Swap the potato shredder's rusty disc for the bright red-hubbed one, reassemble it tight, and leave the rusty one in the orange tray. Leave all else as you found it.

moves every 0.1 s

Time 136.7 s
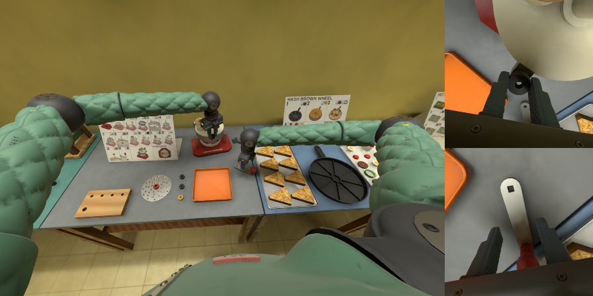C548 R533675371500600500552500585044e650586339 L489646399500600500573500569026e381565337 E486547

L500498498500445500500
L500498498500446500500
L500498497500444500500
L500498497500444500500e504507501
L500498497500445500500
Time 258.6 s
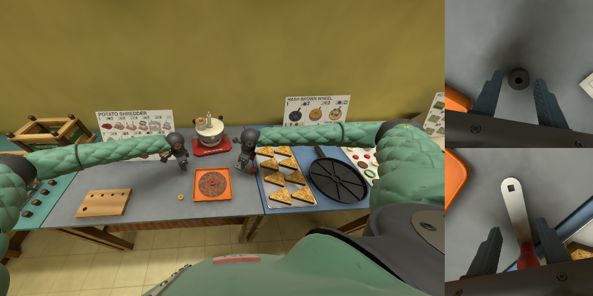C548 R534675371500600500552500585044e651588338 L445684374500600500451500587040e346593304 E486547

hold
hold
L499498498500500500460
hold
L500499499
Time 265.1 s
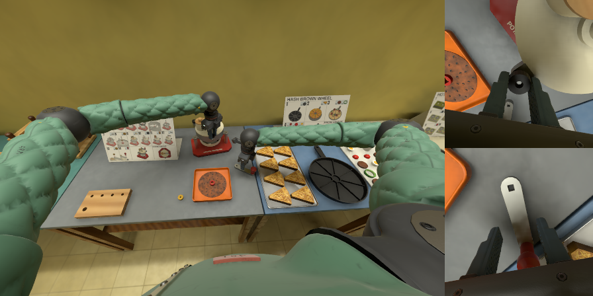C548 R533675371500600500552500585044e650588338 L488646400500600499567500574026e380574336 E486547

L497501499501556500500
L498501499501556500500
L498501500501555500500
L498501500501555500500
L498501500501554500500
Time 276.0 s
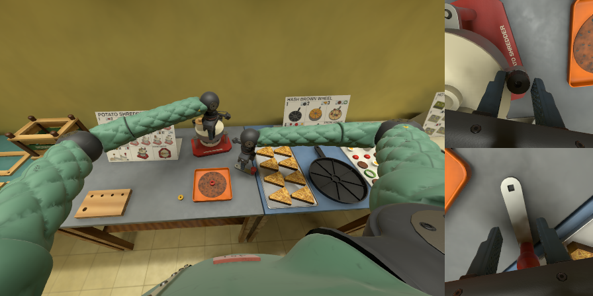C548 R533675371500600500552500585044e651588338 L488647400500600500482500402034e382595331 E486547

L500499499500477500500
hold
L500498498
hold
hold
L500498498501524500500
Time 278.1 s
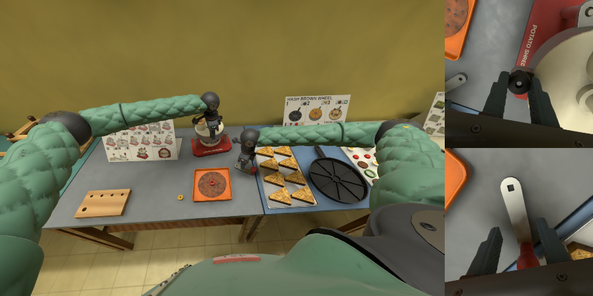C548 R533675370500600500552500585044e650588338 L488647400500600500482500598026e380577334 E486547

L497499498500555501500
L497499498500555501500
L497499499500556501500
L497499499500555501500
L497499499500556501500
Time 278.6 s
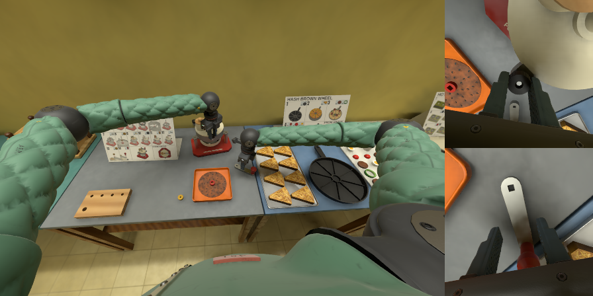C548 R533675371500600500552500585044e650588338 L488647400501600500575500567026e380573335 E486547

L497499499500555501500
L498499499500555501500
L498499500500556501500
L498499500501555500500
L498499499501555500515
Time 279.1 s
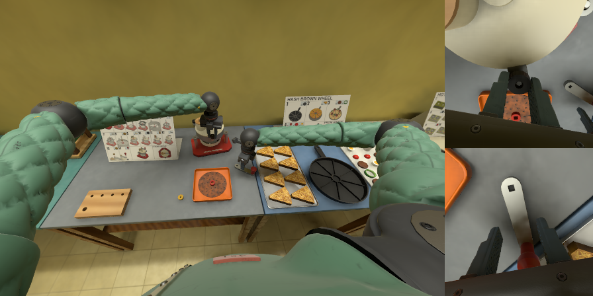C548 R533675371500600500552500585044e651588338 L488647400500600500596500472026e380569336 E486547

L498499499501539500508
L499498499500516500500
hold
hold
L499498499501484500500
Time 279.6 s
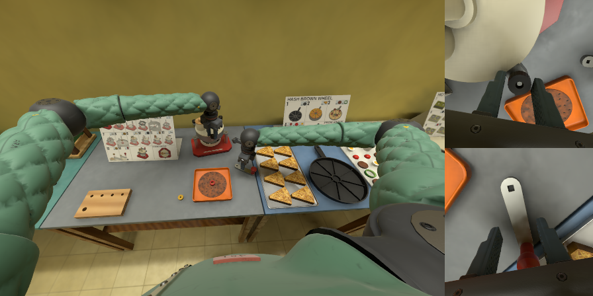C548 R533675370500600500552500585044e651588338 L488647400500600499580500440034e381568336 E486547

L499499499501462500500e505504502
L499499499500449500500
L500498499500445500500
L500499498500445500500
L499499498500445500500
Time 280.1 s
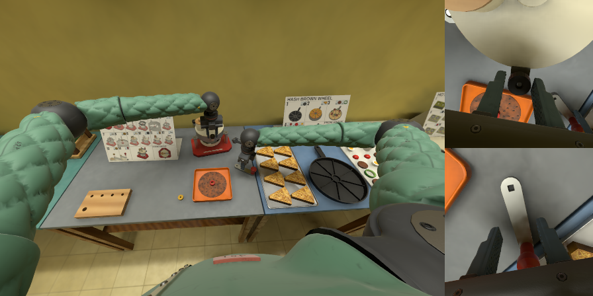C548 R533675371500600500552500585044e651588338 L488647400500600500598500522034e380570336 E486547

L499499498500444500500
L499498499500445500500
L499498499500446500500
L499499499500446500500
L500499498501445500500
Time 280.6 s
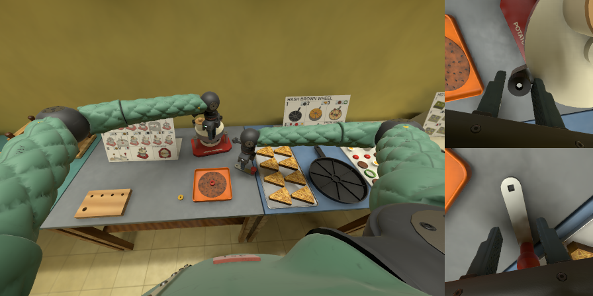C548 R533675371500600500552500585044e651588338 L488647400500600499531501595034e380575335 E486547

L500498498501447500500
L499498499500445500500
L499499499500445500500
L499499499500445500500
L499499498500446500500
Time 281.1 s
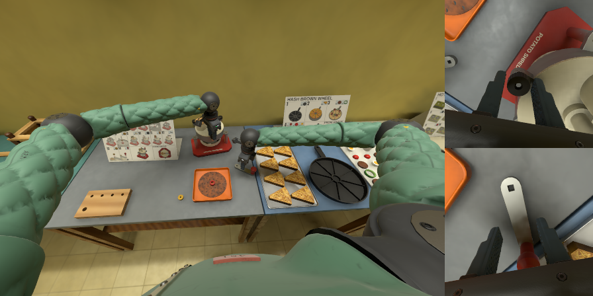C548 R533675371500600500552500585044e651588338 L488647400500600499436500576034e380580334 E486547

L499498499501446500500
L500498499501446500500e505510500
L500499498500446500500
L500498499500446500500
L499499499500446500500
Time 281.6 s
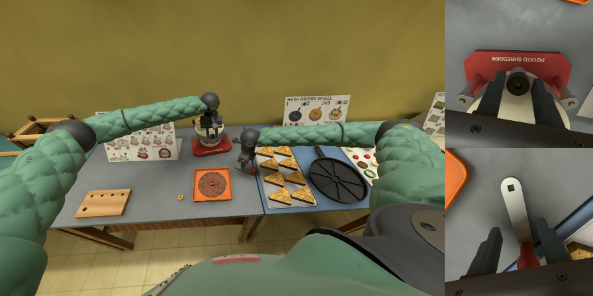C548 R533675371500600500552500585044e651588338 L488647400500600500401500486034e380585333 E486547

L499499498500445500500
L499499498500446500500
L499498499500446500500
L500499499500446500500
L500499499500444500500
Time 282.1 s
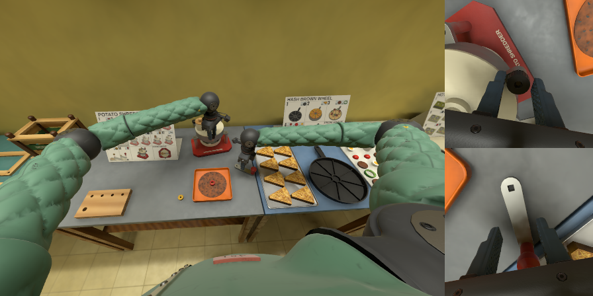C548 R533675371500600500552500585044e651588338 L488647400500600500461500408034e381593331 E486547

L499499499500455500466
L499498498500476500500
L499498498500493500500
hold
hold
hold
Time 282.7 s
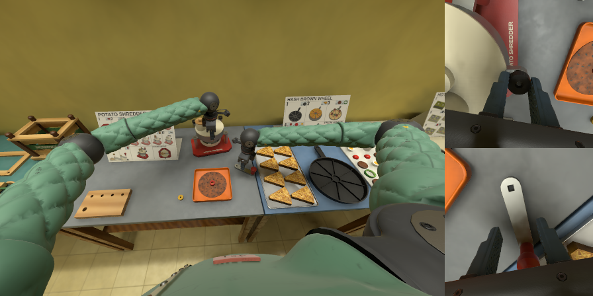C548 R533675370500600500552500585044e651588338 L488647400500600500502500400026e382596330 E486547

L500498498500524500500
L500498498500547500500
L500498498500556500500
L500498498500557500500e502483507
L500498498501556500500
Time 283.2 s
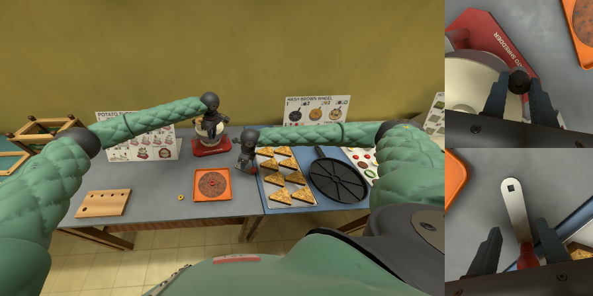C548 R533675370500600500552500585044e651588338 L488647400500600500441500419026e381590332 E486547

L499498498501555500500
L499498497500555500500
L499498497500556500500
L499498497500556500500
L499498497500556500500
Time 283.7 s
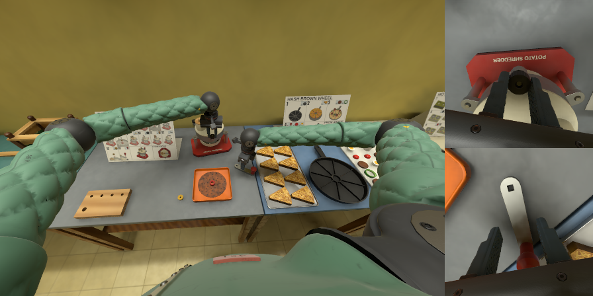C548 R533675370500600500552500585044e651588338 L488647400500600500401500517026e380583333 E486547

L499498497500556500500
L498498497500556500500
L498498497500555500500
L498498497500556500500
L498498498500554500500
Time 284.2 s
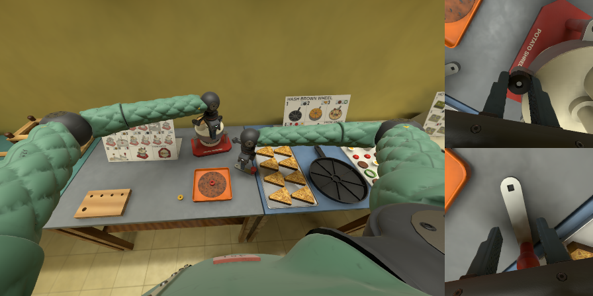C548 R533675370500600500552500585044e650588338 L488647400500600500454500589026e380577334 E486547

L498498498500555500500
L497498498500556500500
L497499498500555500500
L498499499500557501500
L499499498500557501500
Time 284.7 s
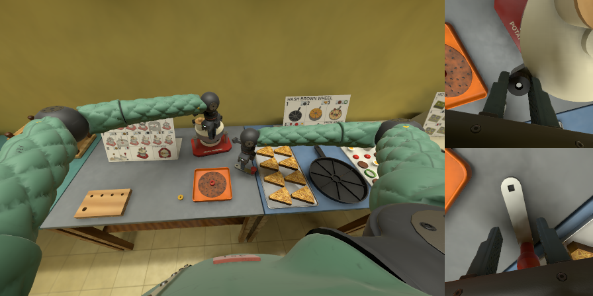C548 R533675370500600500552500585044e651588338 L488647400500600500550500587026e380573335 E486547

L499499498500557500500
L499499498500557500500
L499498498500558500500
L499498498500556500500
L499498498500556500500
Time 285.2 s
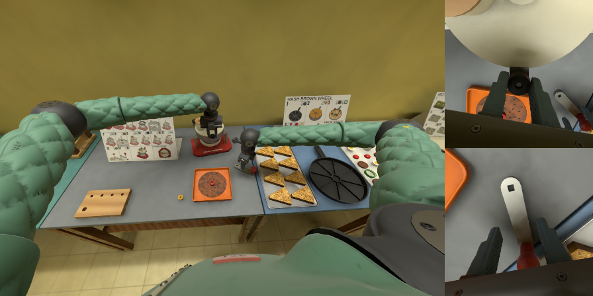C548 R533675370500600500552500585044e651588338 L488647400500600500600500503027e380570336 E486547

L499498498500556501500
L499498499500539500500
L500498499500520500500
hold
hold
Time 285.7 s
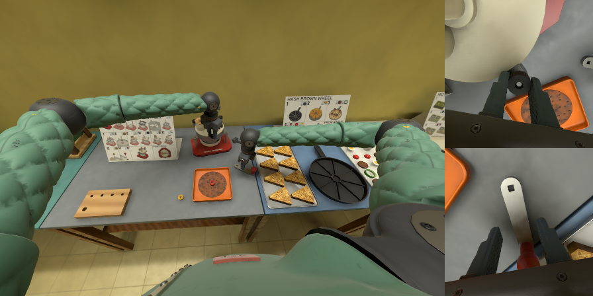C548 R533675371500600500552500585044e651588338 L488647400500600500580500440026e381568336 E486547

L500498499500500500515
L500498499500500500510
hold
hold
R499499499
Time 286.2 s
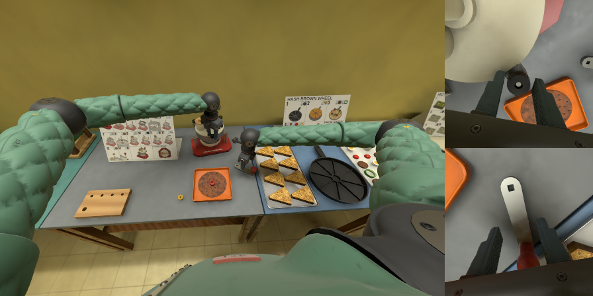C548 R533675371500600500552500585044e651588338 L488647400500600500580500440036e381568336 E486547

R499504499 L498492497
R499510499 L497483495500498500504
R499515499 L492481485500488500500
R500517499500499500500 L485488472500476500500e481497490
R500517499 L478497460500466500500e472501484
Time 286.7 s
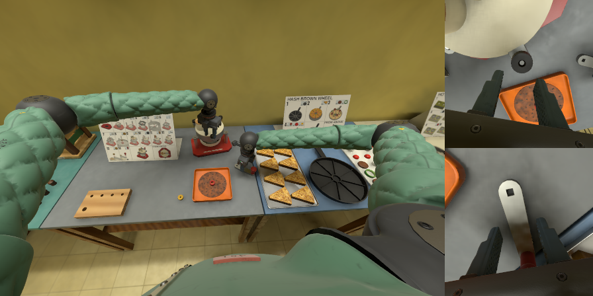C548 R533681370500600500552500586044e649591338 L485641393500600500590500456040e375565333 E486547

R499514499500500500460 L474502454500460500500
R499510498500500500460 L473510451500456500500
R500504499500500500461 L475518453500456500500
R500501499 L477525454499456500500
L476527455499455500500
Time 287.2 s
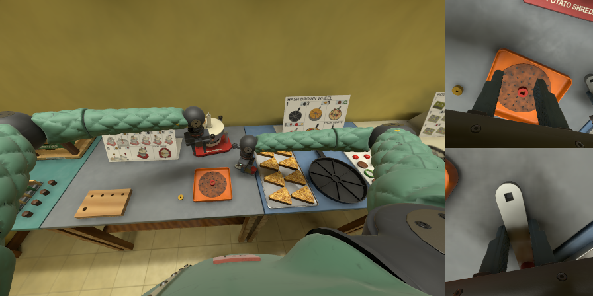C548 R533685371500600500552500586025e649593338 L473647372500600501597500525040e358571321 E486547

L476527457500456500500
L476528456500456500500
L477527456500457500500
L476528455500456500500e475526466
L477527456500457500500e477525465
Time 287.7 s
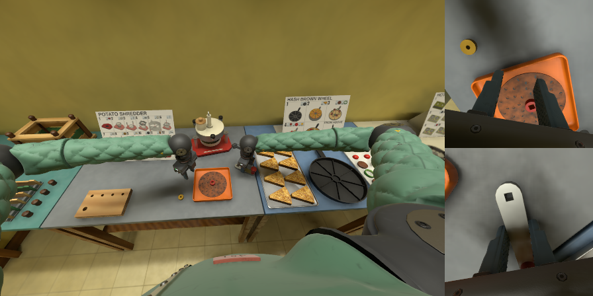C548 R533685371500600500552500586025e649593338 L459664347500600500540500592040e343585304 E486547

L477526456500457500500e478526462
L480522462500463500500e481523465
L483519469500469500500e485519470
L491511482500481500500
L497503492
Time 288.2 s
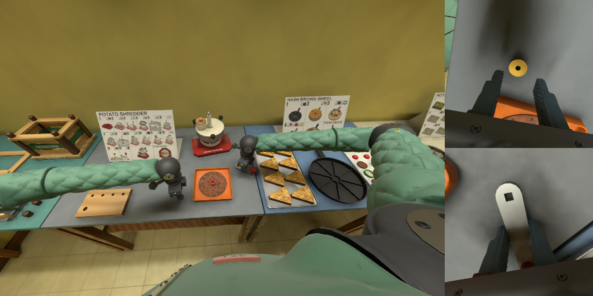C548 R534686372500600500552500586025e650593339 L450676330500600500480500598040e335596288 E486547

hold
hold
hold
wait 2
L499500500
hold
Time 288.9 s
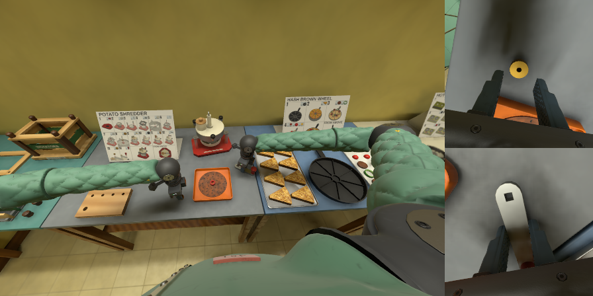C548 R534686372500600500552500586025e650593339 L450676330500600500479500598040e334596288 E486547

hold
R500491499 L500508499
R499480500500499499500 L500518499
R494471506500496499500 L500522498
R490466512500493500500 L499520499
